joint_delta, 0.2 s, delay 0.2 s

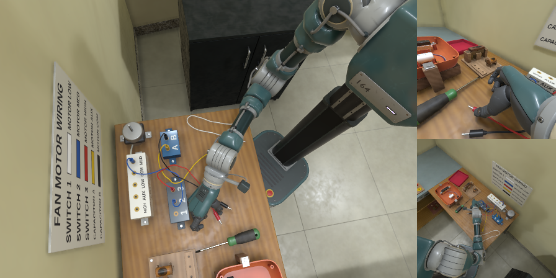R joints 3 12 -19 97 24 -41 24, 534 -12 46, 16 51 -84, 98 0 18, 45, tips 15 -1 125, 16 74 108, 7 43 74, -10 40 66, -21 39 60. Torso joints 825. Base. Camera 578 -34 865, -25 -22 -94, -77 64 6

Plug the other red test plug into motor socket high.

R471492487535387461652479t500512500i501489498m500500499r500500499l500501499 B500500500
